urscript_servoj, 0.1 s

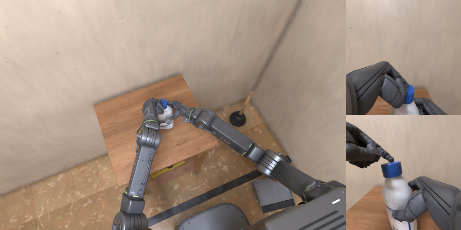R joints 32 7 -35 75 -154 33 -125, 642 38 123, 22 76 -62, 98 -17 14, 41, tips 13 11 104, 17 67 105, 3 63 105, -11 59 102, -23 60 92. L joints 36 23 -37 96 18 -43 74, 646 51 222, 39 -67 -63, -92 -28 -27, 0, tips 18 -37 68, 15 -41 105, 5 -37 62, -8 -34 56, -18 -33 50. Torso joints 678. Camera 196 165 1037, 42 -15 -90, -39 -92 -3
servoj([0.5637, 0.1162, -0.6071, 1.3101, -2.6872, 0.5793, -2.1846]) # right
rq_move(126) # right
set_thumb([0.013, 0.011, 0.104]) # right
set_index([0.017, 0.067, 0.105]) # right
set_middle([0.003, 0.063, 0.105]) # right
set_ring([-0.011, 0.059, 0.102]) # right
set_little([-0.023, 0.060, 0.092]) # right
servoj([0.6259, 0.3985, -0.6482, 1.6718, 0.3060, -0.7561, 1.2842]) # left
rq_move(255) # left
set_thumb([0.018, -0.037, 0.068]) # left
set_index([0.015, -0.041, 0.105]) # left
set_middle([0.005, -0.037, 0.062]) # left
set_ring([-0.008, -0.034, 0.056]) # left
set_little([-0.018, -0.033, 0.050]) # left
set_torso([0.678])

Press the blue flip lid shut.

servoj([0.5611, 0.1161, -0.6058, 1.3164, -2.6931, 0.5800, -2.1831]) # right
rq_move(172) # right
set_thumb([0.012, 0.028, 0.102]) # right
set_index([0.017, 0.057, 0.104]) # right
set_middle([0.003, 0.057, 0.104]) # right
set_ring([-0.010, 0.058, 0.101]) # right
servoj([0.6502, 0.4252, -0.6347, 1.7261, 0.3454, -0.8249, 1.2822]) # left
set_thumb([0.019, -0.038, 0.068]) # left
set_index([0.014, -0.043, 0.105]) # left
set_middle([0.005, -0.036, 0.063]) # left
